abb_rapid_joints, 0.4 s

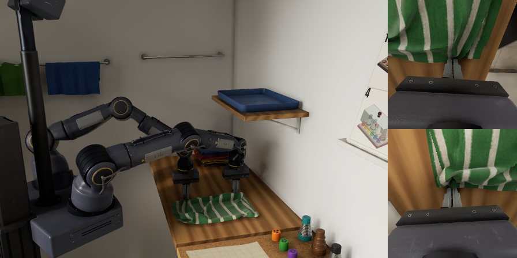R joints 12 78 7 28 -28 72 121, 682 -302 15, 0 0 -100, -84 55 0, 2. L joints -35 82 4 55 -24 57 -74, 501 -172 14, 0 0 -100, -81 58 0, 2. Torso joints 586. Base. Camera -507 -1202 729, 69 67 -27, 69 -72 -1
T_ROB_R: MoveAbsJ [11.9,78.2,6.6,28.4,-27.6,71.6,120.9], vmax, fine, tool0;
T_ROB_R: g_MoveTo 1.7;
T_ROB_L: MoveAbsJ [-34.9,82.3,4.2,54.8,-24.3,57.3,-74.0], vmax, fine, tool0;
T_ROB_L: g_MoveTo 2.2;
Set_torso [585.7];
Set_base [0.0,0.0,0.0];

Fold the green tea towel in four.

T_ROB_R: MoveAbsJ [11.4,71.5,6.3,38.2,-29.7,66.1,124.2], vmax, fine, tool0;
T_ROB_R: g_MoveTo 0.0;
T_ROB_L: MoveAbsJ [-36.0,78.6,4.2,57.7,-24.3,57.0,-72.5], vmax, fine, tool0;
T_ROB_L: g_MoveTo 1.0;
